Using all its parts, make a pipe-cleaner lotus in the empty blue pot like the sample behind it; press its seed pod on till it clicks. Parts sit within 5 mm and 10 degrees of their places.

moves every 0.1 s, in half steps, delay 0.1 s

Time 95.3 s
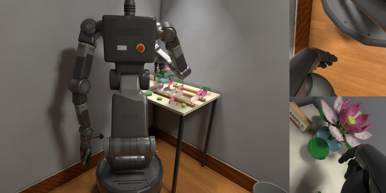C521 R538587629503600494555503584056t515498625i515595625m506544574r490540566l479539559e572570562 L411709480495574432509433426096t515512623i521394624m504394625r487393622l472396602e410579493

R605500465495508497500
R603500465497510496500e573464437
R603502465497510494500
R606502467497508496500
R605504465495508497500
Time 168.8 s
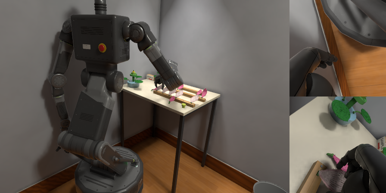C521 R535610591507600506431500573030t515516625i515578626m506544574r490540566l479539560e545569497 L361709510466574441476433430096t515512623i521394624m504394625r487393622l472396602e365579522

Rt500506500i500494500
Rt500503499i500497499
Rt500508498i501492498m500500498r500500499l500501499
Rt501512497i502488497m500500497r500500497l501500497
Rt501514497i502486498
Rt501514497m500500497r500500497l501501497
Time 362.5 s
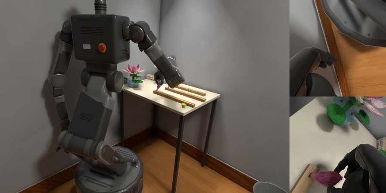C521 R535603593513599500431509572015t515525624i515568626m506543574r490541566l479539560e548567503 L361709510466574441476433430096t515512623i521394624m504394625r487393622l472396602e365579522

Rt501513497m500500497
Rt501515497i501487497m500500497r500500497l501501497
Rm500500497
Rm500500497r500500497l500500497
Rt501513496i502486496m500500497r500500497l500500498
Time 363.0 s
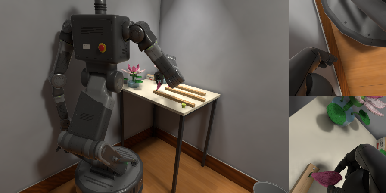C521 R535603593513599500431509572013t515526624i515567625m506543569r490541561l479539556e548567503 L361709510466574441476433430096t515512623i521394624m504394625r487393622l472396602e365579522

R501500502501500502500
R502498499505500504500m500500497r500501497l500501498
R504498495512498506500
R504498492515498506500
R504498492515500506500m500501498r499501499l500501499
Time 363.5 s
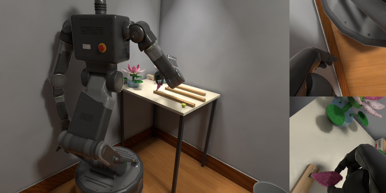C521 R535603592510599504431504572014t515526624i515566625m506543565r491541558l479540552e548567500 L361709510466574441476433430096t515512623i521394624m504394625r487393622l472396602e365579522

R504494495510500503500
R502492499
R501488502m500501499r500501499l500501499
R500486503
R500482503e500502503
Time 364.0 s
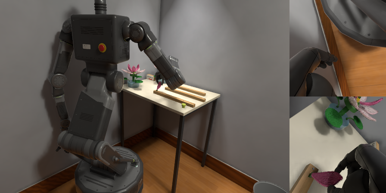C521 R536601591508599511430498572014t515526624i515566625m506545563r490542557l478541551e547567495 L361709510466574441476433430096t515512623i521394624m504394625r487393622l472396602e365579522

R500480503
hold
hold
R498500501
hold
hold
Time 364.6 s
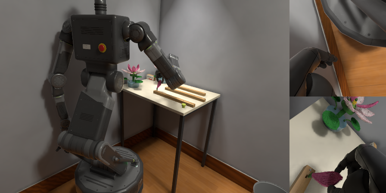C521 R536598591508599511430498572015t515526624i515566625m506545562r490543556l478542551e548567496 L361709510466574441476433430096t515512623i521394624m504394625r487393622l472396602e365579522

hold
R498478504500498500500
R495456506500496500500
R482432519500490500500
R468424531500482500500
R452418546500474500500
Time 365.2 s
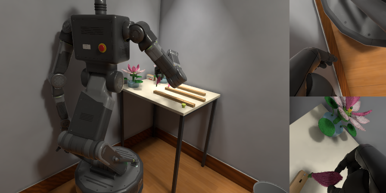C521 R533588593508599512427497568015t515526624i515566625m506545562r490543556l478542551e550565499 L361709510466574441476433430096t515512623i521394624m504394625r487393622l472396602e365579522

R441426555500470500500
R431432562502466499500
R427440565502464499500
R425446569502462499500
R423454571500462500500e461476614
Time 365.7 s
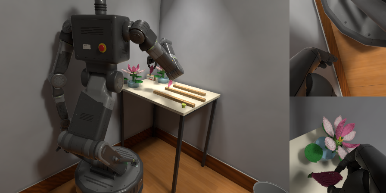C521 R517571607505599514411498545014t515526624i515566625m506545562r490543556l478542551e550560524 L361709510466574441476433430096t515512623i521394624m504394625r487393622l472396602e365579522

R421460572501460502500
R418466574503462500500
R417472575503464500500
R417478575503464500500
R418490574503468500500e453442581
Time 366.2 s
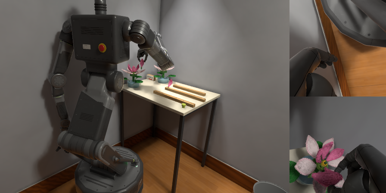C521 R496562626500599516401498513014t515526624i515566625m506545562r490543556l478542551e539552551 L361709510466574441476433430096t515512623i521394624m504394625r487393622l472396602e365579522

R423502571503472500500e465434569
R439518559503480500500e466452551
R458534541503486500500e462480533
R477542522
R492540509501498502500
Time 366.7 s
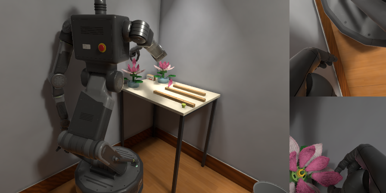C521 R480566640497599517400498493014t515526624i515566625m506545562r490543556l478542551e528540567 L361709510466574441475433430096t515512623i521394624m504394625r487393622l472396602e365579522

R501528502
hold
hold
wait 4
R504500499
hold
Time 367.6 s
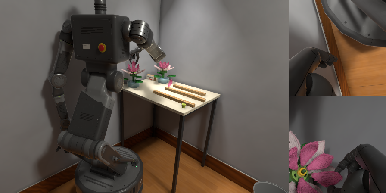C521 R480571641496598517400497493014t515526624i515566625m506545562r490543556l478542551e526542567 L361709510466574441475433430096t515512623i521394624m504394625r487393622l472396602e365579522

hold
R501498502
hold
R500502500
R499510498497498500500
R499514498
R498512501
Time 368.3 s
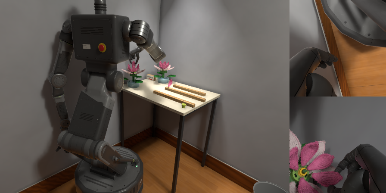C521 R480571640496599517400498492014t515526624i515566625m506545562r490543556l478542551e526542567 L361709510466574441475433430096t515512623i521394624m504394625r487393622l472396602e365579522

R500508500
R500504500t500514497
R503502500
R504502502
R503502500
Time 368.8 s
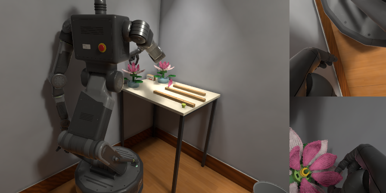C521 R479573640496599516400498492015t515526624i515566625m506545562r490543556l478542551e525543567 L361709510466574441475433430096t515512623i521394624m504394625r487393622l472396602e365579522

R503504500
R502504499
hold
hold
hold
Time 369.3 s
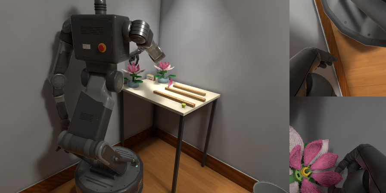C521 R479574640496599516400498492014t514526624i515566625m506545562r490543556l478542551e525543567 L361709510466574441475433430096t515512623i521394624m504394625r487393622l472396602e365579522

hold
hold
hold
hold
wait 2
R501504502499500498500
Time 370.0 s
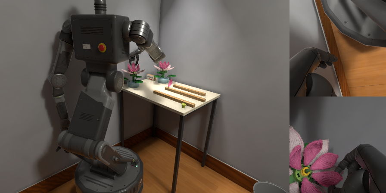C521 R479574640496599516400498492014t514526624i515566625m506545562r490543556l478542551e525543567 L361709510466574441475433430096t515512623i521394624m504394625r487393622l472396602e365579522

R501508502497500500500
R502510503
R502508503497500500500
R501506502497500500500
hold
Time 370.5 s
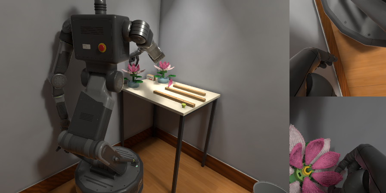C521 R479576641497599514400498492014t514526624i515566625m506545562r490543556l478542551e524543567 L361709510466574441475433430096t515512623i521394624m504394625r487393622l472396602e365579522

R503500500
hold
hold
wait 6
Rt502514496
hold
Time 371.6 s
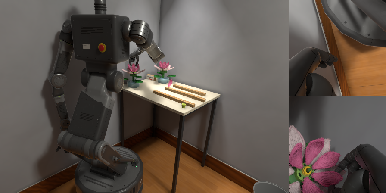C521 R479576641497599514400498492014t514526624i515566625m506545562r490543556l478542551e524543568 L361709510466574441475433430096t515512623i521394624m504394625r487393622l472396602e365579522

hold
hold
hold
hold
hold
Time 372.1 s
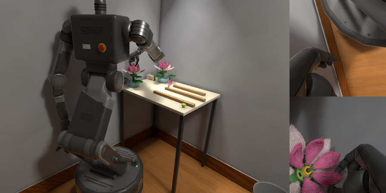C521 R479576641497599514400498492014t515526624i515566625m506545562r490543556l478542551e524543568 L361709510466574441475433430096t515512623i521394624m504394625r487393622l472396602e365579522

hold
hold
hold
hold
hold
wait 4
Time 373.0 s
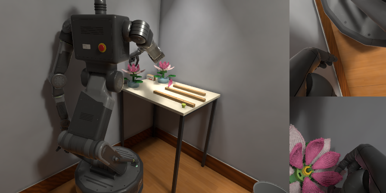C521 R479576641497599514400498492014t515526624i515566625m506545562r490543556l478542551e524543568 L361709510466574441475433430096t515512623i521394624m504394625r487393622l472396602e365579522

hold
hold
hold
hold
hold
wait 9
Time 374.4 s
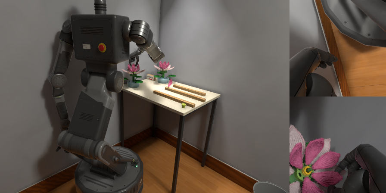C521 R479576641497599514400498492014t515526624i515566625m506545562r490543556l478542551e524543568 L361709510466574441475433430096t515512623i521394624m504394625r487393622l472396602e365579522

hold
hold
hold
hold
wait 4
Rt500507499i501493499
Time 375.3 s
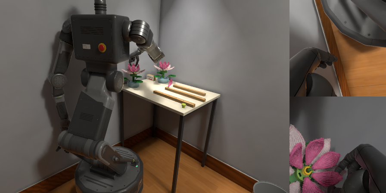C521 R479576641497599514400498492014t515526624i515566625m506545562r490543556l478542551e524543568 L361709510466574441475433430096t515512623i521394624m504394625r487393622l472396602e365579522

Rt499500500i500499500
Rt500499500i500501500
Rt500499500i500501500
Rt500498500i500502500
Rt500497500i500503500
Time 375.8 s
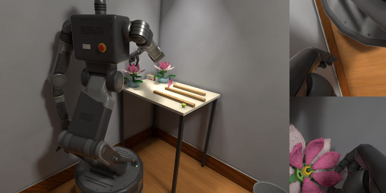C521 R479576641497599514400498492017t515524624i515568626m506545562r490543556l478542551e524543568 L361709510466574441475433430096t515512623i521394624m504394625r487393622l472396602e365579522

Rt500494500i500507500m500499504r500500503l500499503
Ri500505500m500498507r500499504
Rm500499508r500498507l501498506
Rm500499507l500499503
Rm500500505r500500504l500500503
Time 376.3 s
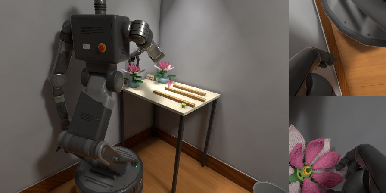C521 R479576641497599514400498492025t514519624i515574626m506543570r490541561l478540555e524543568 L361709510466574441475433430096t515512623i521394624m504394625r487393622l472396602e365579522

Rm500500502r500500502l500500502
R502490499m500500502r500500502
R503470498
R512454493500502500500r500500502l500500501
R528446487500506500500
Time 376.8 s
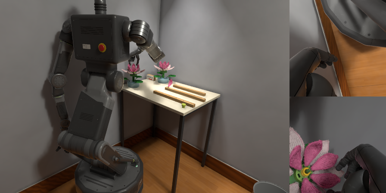C521 R480573640497599514400498492026t514518624i515575626m506543574r490541565l478540558e525542568 L361709510466574441475433430096t515512623i521394624m504394625r487393622l472396602e365579522

R553452477497512500500
R580462473496518501500l501499501
R599478468493524500500r500499500
R606490468493528500500
R606498468493530500500
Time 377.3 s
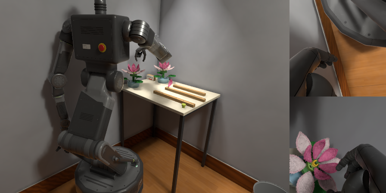C521 R497564634499599511400498507026t514518624i515575626m506543574r490540566l479539559e536541562 L361709510466574441475433430096t515512623i521394624m504394625r487393622l472396602e365579522

R604504469493532500500
R606510471490534500500
R606516471490536500500
R605520473491536502500
R604526475492536503500
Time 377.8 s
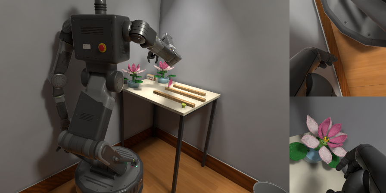C521 R523566625501600504407499536026t514518624i515575626m506543574r490540566l479539559e549544548 L361709510466574441476433430096t515512623i521394624m504394625r487393622l472396602e365579522

R604532475492534503500
R604536475494534502500e534500449
R599544478494532502500
R596550481494530502500
R584560485494526502500
